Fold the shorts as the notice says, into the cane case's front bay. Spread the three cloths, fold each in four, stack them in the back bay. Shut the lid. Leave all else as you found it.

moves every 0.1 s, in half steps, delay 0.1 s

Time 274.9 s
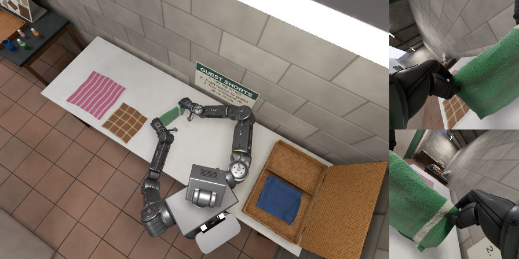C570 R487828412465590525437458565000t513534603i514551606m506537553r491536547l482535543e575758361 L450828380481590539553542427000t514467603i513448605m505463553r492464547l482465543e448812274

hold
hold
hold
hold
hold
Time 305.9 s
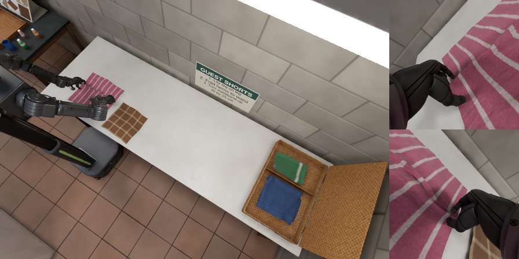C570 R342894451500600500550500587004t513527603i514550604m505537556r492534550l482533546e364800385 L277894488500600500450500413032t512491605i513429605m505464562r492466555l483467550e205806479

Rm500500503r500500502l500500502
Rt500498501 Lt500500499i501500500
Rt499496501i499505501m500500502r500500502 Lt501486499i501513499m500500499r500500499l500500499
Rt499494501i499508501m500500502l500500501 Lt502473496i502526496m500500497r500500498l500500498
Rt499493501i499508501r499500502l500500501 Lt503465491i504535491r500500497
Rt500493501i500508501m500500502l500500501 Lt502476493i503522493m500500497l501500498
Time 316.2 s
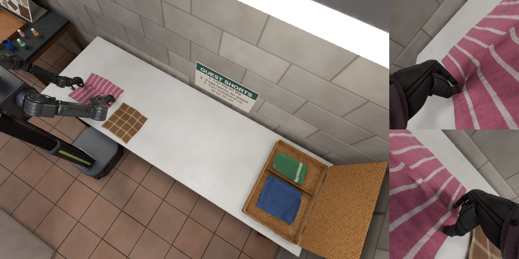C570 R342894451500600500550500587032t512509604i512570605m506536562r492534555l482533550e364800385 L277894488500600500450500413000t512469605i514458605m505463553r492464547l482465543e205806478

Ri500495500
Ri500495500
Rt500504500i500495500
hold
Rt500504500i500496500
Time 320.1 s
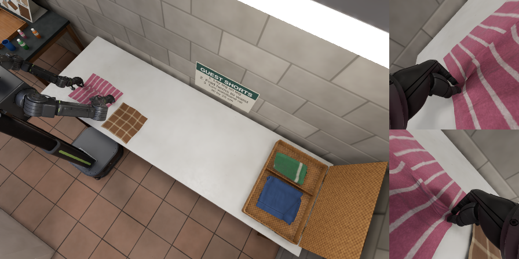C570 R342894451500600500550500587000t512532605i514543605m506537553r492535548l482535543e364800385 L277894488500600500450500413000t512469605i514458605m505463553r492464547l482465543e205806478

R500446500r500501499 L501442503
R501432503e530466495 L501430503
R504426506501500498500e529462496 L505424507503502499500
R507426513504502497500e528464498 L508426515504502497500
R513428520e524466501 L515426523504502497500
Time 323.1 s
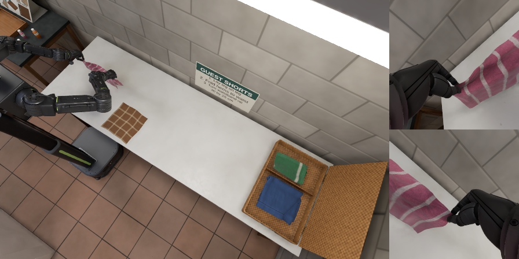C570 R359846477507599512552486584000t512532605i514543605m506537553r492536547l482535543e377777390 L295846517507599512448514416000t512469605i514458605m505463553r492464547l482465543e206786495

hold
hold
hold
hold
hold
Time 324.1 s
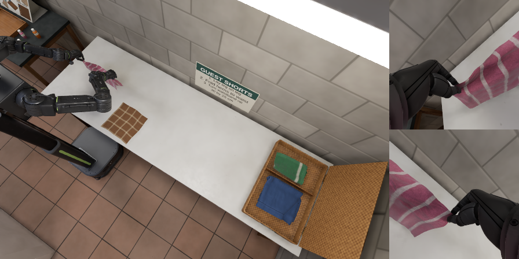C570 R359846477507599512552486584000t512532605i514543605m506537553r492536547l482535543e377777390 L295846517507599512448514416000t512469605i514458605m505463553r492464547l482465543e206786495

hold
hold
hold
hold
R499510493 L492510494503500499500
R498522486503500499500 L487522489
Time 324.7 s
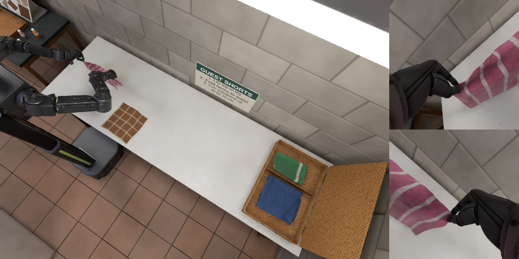C570 R359846477507599512552486584000t512532605i514543605m506537553r492536547l482535543e377777390 L295846517507599512448514416000t512469605i514458605m505463553r492464547l482465543e206786495

R494536477504500497500 L482536482504502497500
R487542471504500497500 L480544477504500497500
R481546466504500497500e490526488 L478546469504500497500
R478546462505500498500e491526487 L476546463504500497500
R475544461506500496500e490526484 L475544461505500498500
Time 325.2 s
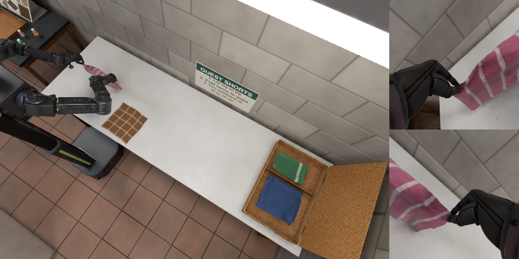C570 R358853473509599514552484584000t512532605i514543605m506537553r492536547l482535543e376782387 L292853514509599514448516416000t512469605i514458605m505463553r492464547l482465543e203789492

R474544458 L473542460505500498500
R472542457504500497500 L474542458505500498500
R474542458504500497500 L474542458504500497500
R474542458505500498500 L474542458504500497500e489520481
R476542459505500498500 L474542458504500496500e492520480
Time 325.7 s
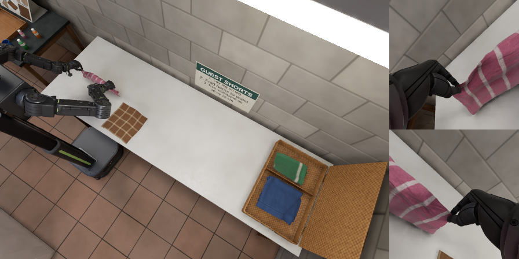C570 R352863464511598517552480583000t512532605i514543605m506537553r492536547l482535543e374788383 L287863505510598517448520417000t512469605i514458605m505463553r492464547l482465543e200795487

R476542459504500497500 L476542459
R476542459504500496500 L476542459505500498500
R474542458 L476542459505500498500
R474542458505500498500e482526487 L474542458
R474542458505500498500e483524489 L474542458504500496500
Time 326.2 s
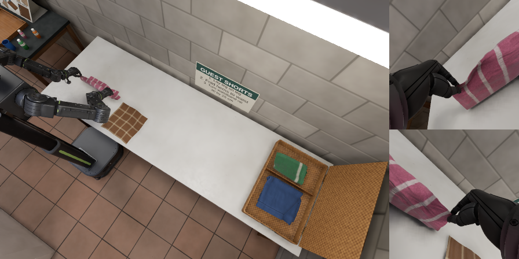C570 R347872456513597520551476582000t512532605i514543605m506537553r492536547l482535543e370794378 L281872497512597520448524418000t512469605i514458605m505463553r492464547l482465543e198799482

R476540459506500496500 L473542460
R474540458 L474542458504500496500
R474542458504500497500 L474542458505500498500
R474542458504500497500 L474542458505500498500
R474542458504500497500 L474540458505500498500e501520476
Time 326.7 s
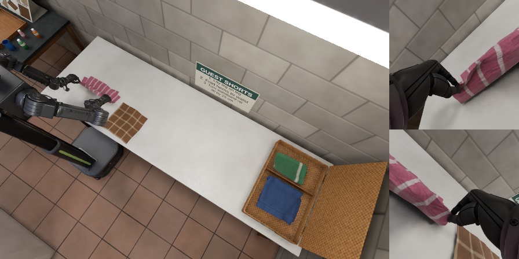C570 R342881447515596523551472582000t512532605i514543605m506537553r492536547l482535543e366800375 L276881488515596523449528419000t512469605i514458605m505463553r492464547l482465543e196804476

R472538457504500497500 L472538457504500497500
R473534455504500497500 L473534455504500497500
R470528452e479518488 L471528454
R470522452e484514487 L470524452
R474516458 L474516458
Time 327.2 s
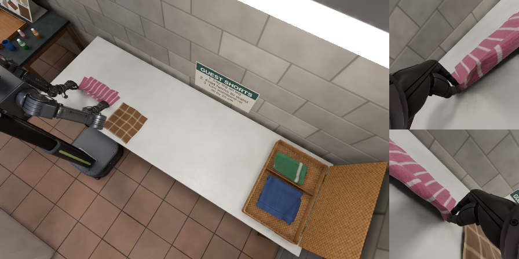C570 R336890438517595526550469581000t512532605i514543605m506537553r492536547l482535543e361805372 L270890479516595526449531420000t512469605i514458605m505463553r492464547l482465543e196808470

R480510468 L478510467
R487506480 L487504480
L494502490
hold
hold
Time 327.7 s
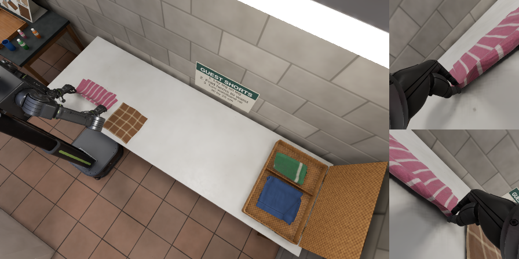C570 R332892432517595526550469581000t512532605i514543605m506537553r492536547l482535543e359807370 L266892473516595526449531420000t512469605i514458605m505463553r492464547l482465543e194810467

hold
R498500495504500497500t505533482i507470481m500500501r500500501l500500501 L498502495504500497500t505468483i506530481r500500501
R496502491506500496500t503522491i504481491m500499504r500500503l500500502e488510487 L496502491506500496500t503479491i503518491m500501504r500500503l501501502
R493504487506500496500t501502498i500501499m500500505r500498507l500499504e487512482 L493502487t501498498i499498499m500499506r500502507l501502505
R491502487t501501499i500502500m500498507r500499504e488510479 L491500487t501498499i499496500m500501508r500501505l500501504
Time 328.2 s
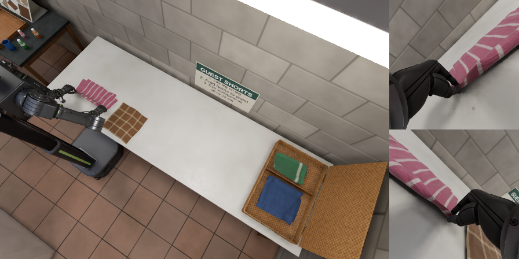C570 R332892432518595527550467580000t512532605i514543605m506537554r492536548l482535543e358807369 L266892473517595528450533420000t512469605i514457605m505463554r492464548l482465543e194810467

R490498484t501495499i499508499m500500506l500499503e491506478 L489498486t501504500i498490500m500500506
R490494484t501498500i499505500r500500502e494502477 L489496486t501503500i499492500r500500502l500500501
R490490484t500493500i499509500e496500476 L491492487t500508500i499491500l500500501
R491484487t500497500i500504500l500500501e500498478 L491486487t500503500i500498500l500500501
R496476491497500501500t500492500i500507500r500500502l501499502 L494474490497500501500t500507500i500494500r500500501l500500501
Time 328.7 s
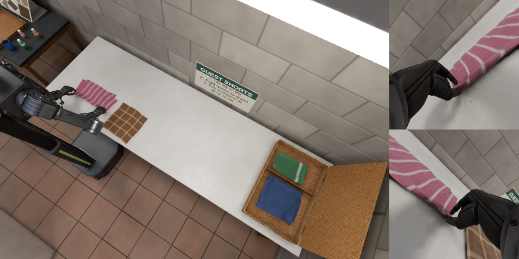C570 R330892429518594529550466580003t513529604i513551605m506537562r492534554l481534548e356809364 L264892470518594529450534421005t513472604i513448605m505463562r492466554l482467548e193810465

R497466496494500504500t500497500i500502500l501499502 L498466495494500504500t500503500i500497500l500500501
R501456503493500505500t500493500i499507500 L503454504491500504500t500508500i500492500
R505446512490500506500t500497500i499502500 L506448510490500506500t500503500i499497500l501500501
R513438520490500506500t500492500i500507500 L512438521490500506500t500507500i499493500
R517434529490500506500t500489500i500511500 L517434529490500506500t500511500i500490500
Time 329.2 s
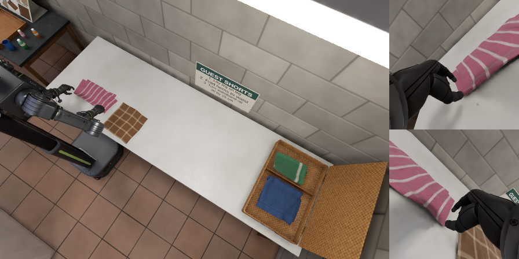C570 R330884428516596525551471581014t513521604i513558605m506537562r492534556l482533550e360805361 L264884469515596524449529419016t512481604i513440605m505463562r492466555l482467549e189807468

R521438535490500506500t500490500 L522438533491500504500
R521450535492500507500t500493500e530470515 L522448533491500504500
R514468525 L515468523
R508484511497500501500i500501500 L508484511
hold
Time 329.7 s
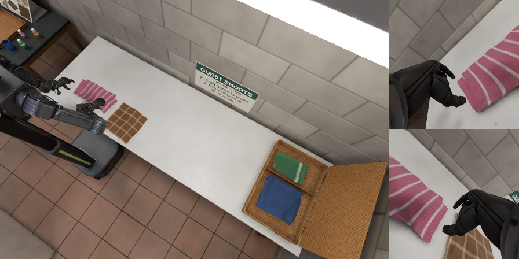C570 R334873435511598518552479583031t512509604i513569605m506537562r492534556l482533550e366799363 L268873476511598518448521417032t512491604i513430605m505463562r492466555l482467550e188801474

hold
hold
R500500500t500503500i500497500 L500500504499508502500t500496500i500503500
R503500504499500502500t500505500i500495500 L505500512499518502500t500495500i500504500
R505500507t501516498i501485498m500500498r500500498l500500499 L509500518498528504500t501485499i501514499m500500498r500500499l500500499
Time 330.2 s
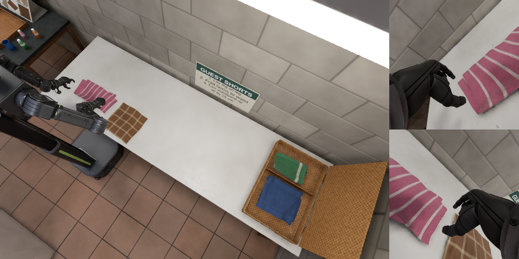C570 R334872435511598518552479583031t512509604i512569605m506537562r492534556l482533550e367798363 L268872476511598517447521418031t512491604i513431605m505463562r492466555l482467550e188801475

R505500507496500503500t500501500i500499500m499500500r500499500l500500501 L512500521498536504500t500498500i500502500m500501500r500500501l500500501
R507500508t500498500i500502500l500500501 L515500523498540504500
R507502508496502503500r500500501l500500501 L515502523497540505500m500500501
R508502511496502503500m500500501 L518502522497540505500
R508504511496502503500 L518502522497540505500
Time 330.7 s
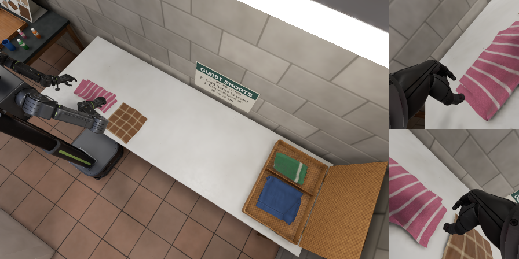C570 R336873437510598516552482583024t513514604i513565605m505537562r492533555l482533550e367798364 L271873481512598513427518433024t512486604i513435605m505464562r492466556l482467550e187795480

R508504511496500503500 L517504524496542504500e513470533
R509504509496500503500 L518504522496542504500e519470534
R511504510495500502500 L518504522496542503500e523472534
R510504512 L518504522498540504500
R510506512497502501500 L519506521498540504500
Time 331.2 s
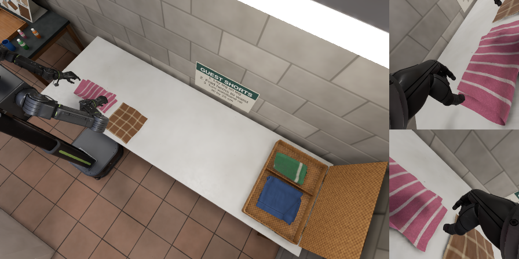C570 R337874439508599512553485583025t513513604i513565605m505537562r492534556l482533550e368797366 L276874486511599507410513459025t512487604i513435605m505463562r492466556l482467550e190789487

R510508512496502503500 L521506521497540505500
R510508512 L521508521497542505500
R512508513496500503500 L520508523497540505500
R513508513496500503500 L521508521497540505500
R514512516494500504500 L522510522499540506500
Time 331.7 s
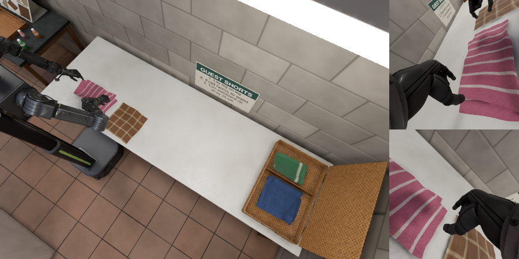C570 R340875442506599510554488583025t513513604i513565605m505537562r492534556l482533550e368798368 L280876491509600502401510488025t512487604i513435605m505463562r492466556l482467550e199784494

R515514519494502504500 L526514524501540507500
R517520520494502504500 L528520525501540507500
R517524520494502504500 L530524526501540507500
R517528520494500504500e497500528 L529528523501540507500
R516530517494500504500 L526532520503540508500
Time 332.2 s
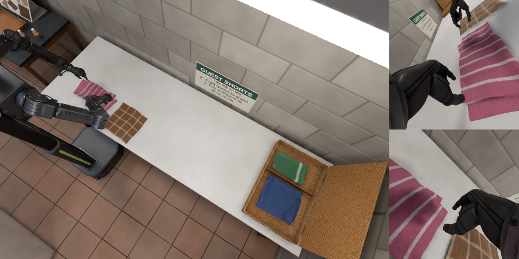C570 R343879446504600505555494583025t513513604i513565605m505537562r492534556l482533550e368798372 L286880496505600499402505518025t512487604i513435605m505463562r492466556l482467550e216778500

R513534515494502504500 L520536514504540506500
R508540511496502504500 L513540509502534505500
R504544504496502503500 L508544502502528505500
R500542500 L503544499501516503500
R499536497 L501536498
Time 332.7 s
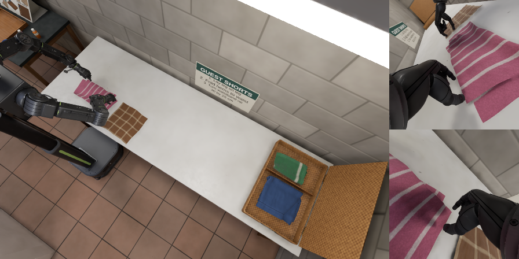C570 R346888450501600501556499583025t513513604i513565605m505537562r492534556l482533550e365800377 L290888500500600500410501544025t512487604i513435605m505463562r492466556l482467550e232782497

R498522499 L498524499
R498510499500500500500
R498502499
hold
hold
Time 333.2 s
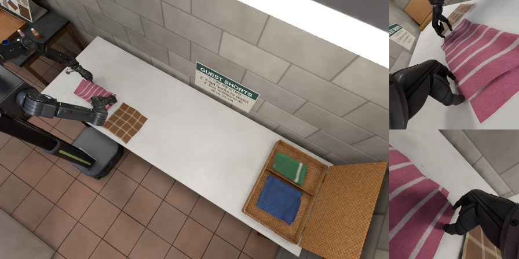C570 R346893449500600500556500583025t513513604i513565605m505537562r492534556l482533550e363802378 L290893500500600500412500547025t512487604i513435605m505463562r492466556l482467550e235788494

R496502498 L500500496
R493506501 L502504492
R493508501 L502508492
R496508500 L500510496
R498506499
hold
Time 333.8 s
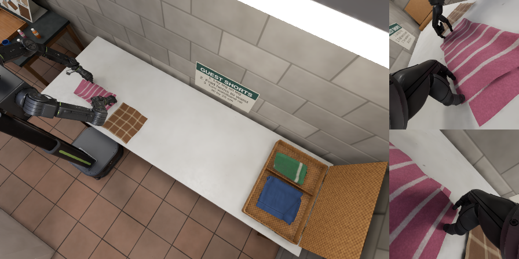C570 R345894450500600500556500583025t513513604i513565605m505537562r492534556l482533550e362803378 L291894499500600500412500547025t513487604i513435605m505463562r492466556l482467550e236789493

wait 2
Rt500503500i500498500 Lt500497500i500502500
Rt500505500i500496500 Lt500495500i500505500
hold
Rt500505500i500496500
Ri500496500 Lt500496500i500505500
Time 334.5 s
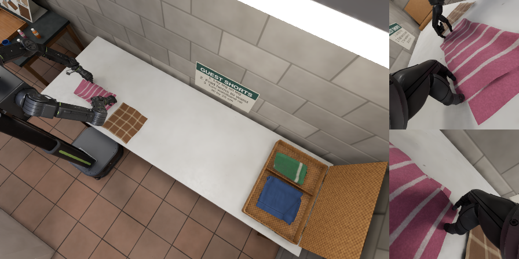C570 R345894450500600500556500583022t512515604i513563605m505537562r492534556l482533550e362803379 L290894499500600500412500547022t512485604i513437605m505463562r492466556l482467550e236789493

Rt501504500 Lt500496500
Rt501504500i500496500 Lt500496500i500505500
Lt500496500i500506500
Rt501504500i500496500 Lt500496500
Rt500504500 Lt500496500i500507500
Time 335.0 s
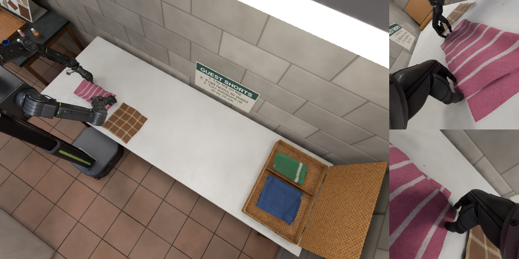C570 R345894450500600500556500583016t512519604i513558605m505537562r492534556l482533550e362803379 L291894499500600500412500547018t512482604i512440606m505463562r492466556l482467550e236789493

Rt500504500i499496500 Lt500496500i500508499
Rt500505500 Lt500496500i501508499
Rt500505500i500496500 Lt500496500i500503499
Rt500505500i500496500 Lt500496500
Rt500505500i500495500 Lt500496500
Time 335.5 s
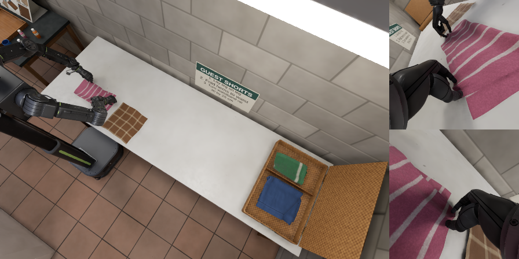C570 R345894450500600500556500583010t512523605i513554605m505537562r492534556l482533550e362803379 L291894499500600500412500547012t512477605i512443606m506463562r492466556l482467550e236789493

Rt500505500i500495500 Lt500496500i500501500
Rt500505500i501494500 Lt500495500
Rt500505500i501494500 Lt500495500
Rt500506500i501493500 Lt500494500
Rt500506500i501493499 Lt500498499i500502499
